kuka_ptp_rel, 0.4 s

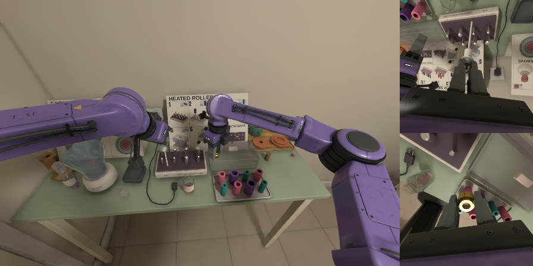R joints 101 39 85 91 -44 -113 -127, 540 -163 160, 0 0 -100, 58 -82 0, 30. L joints 134 33 69 110 -60 -70 68, 514 25 286, 50 -25 -83, 46 89 0, 11. Torso joints 711. Base. Camera 134 -17 618, 75 -15 -64, -20 -98 0

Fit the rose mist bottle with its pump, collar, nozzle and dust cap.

R: PTP_REL {A1 0.08, A2 -0.11, A3 -0.02, A4 -0.02, A5 0.07, A6 -0.06, A7 0.11}
R: GRIP(0.4)
L: PTP_REL {A1 -2.41, A2 -6.29, A3 1.06, A4 -0.89, A5 -2.73, A6 3.72, A7 0.45}
L: GRIP(0.1)
